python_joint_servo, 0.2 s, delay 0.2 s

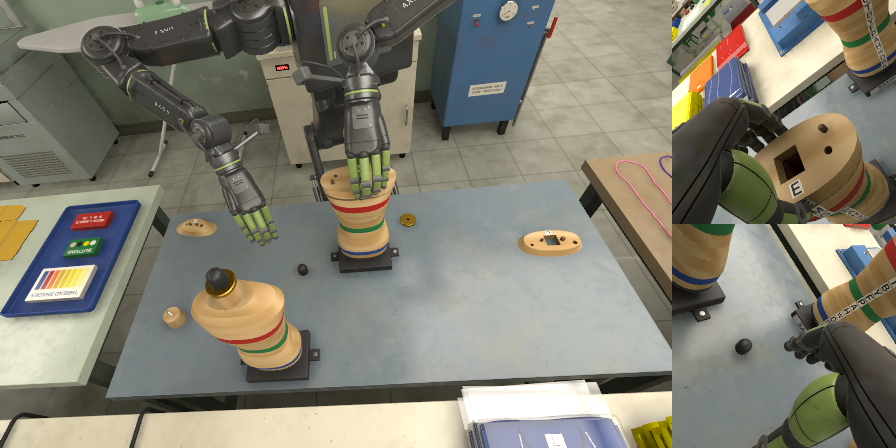R joints 73 97 -100 135 47 -40 41, 336 -334 140, -1 -2 -100, 97 26 -1, 96, tips 15 -12 123, 21 105 124, 4 105 125, -12 106 122, -28 101 104. L joints 120 0 -112 106 71 -62 102, 423 -113 278, 5 -2 -100, -97 25 -5, 70, tips 13 -6 124, 21 -91 125, 4 -90 125, -13 -88 122, -28 -87 109. Torso joints 444. Base. Camera 881 -232 738, -62 8 -78, 27 96 -11
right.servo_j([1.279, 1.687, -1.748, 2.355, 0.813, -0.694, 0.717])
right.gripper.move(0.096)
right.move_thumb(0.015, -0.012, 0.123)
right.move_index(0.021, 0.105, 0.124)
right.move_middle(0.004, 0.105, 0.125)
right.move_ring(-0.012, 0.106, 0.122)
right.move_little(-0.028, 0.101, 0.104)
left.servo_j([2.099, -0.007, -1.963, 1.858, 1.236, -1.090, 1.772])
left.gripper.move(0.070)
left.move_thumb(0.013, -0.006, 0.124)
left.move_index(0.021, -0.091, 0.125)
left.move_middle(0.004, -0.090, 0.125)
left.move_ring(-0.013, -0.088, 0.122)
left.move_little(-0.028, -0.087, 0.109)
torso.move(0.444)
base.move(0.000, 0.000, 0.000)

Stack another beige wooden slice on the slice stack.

right.servo_j([1.279, 1.685, -1.748, 2.351, 0.817, -0.693, 0.714])
right.move_thumb(0.015, -0.012, 0.124)
right.move_little(-0.028, 0.104, 0.102)
left.servo_j([2.084, -0.025, -1.992, 1.856, 1.212, -1.072, 1.798])
left.gripper.move(0.055)
left.move_thumb(0.014, -0.033, 0.121)
left.move_index(0.021, -0.077, 0.126)
left.move_middle(0.005, -0.082, 0.124)
left.move_ring(-0.013, -0.084, 0.122)
